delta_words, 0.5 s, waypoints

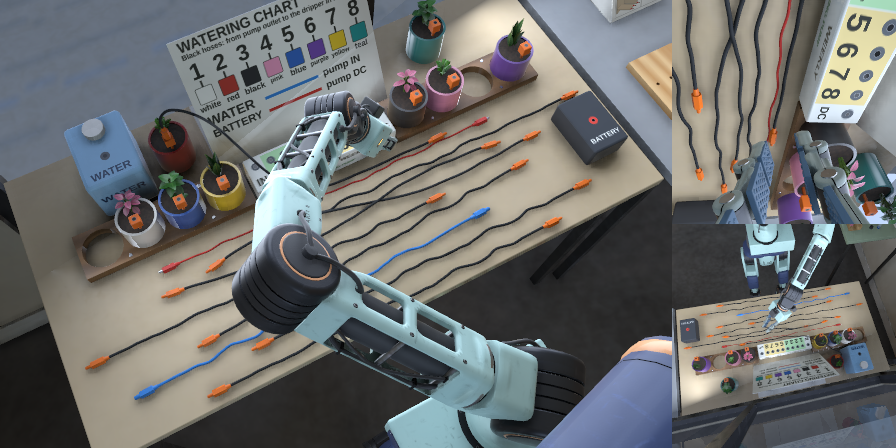R 82 1021 626, 33 86 39, -77 1 64, 24. Base. Camera 1200, -1 92 40, 100 1 0

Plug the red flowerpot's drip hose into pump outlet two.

R right 49 down 68 away 51 tipaway 9 cw 20 tipright 11 B500500500
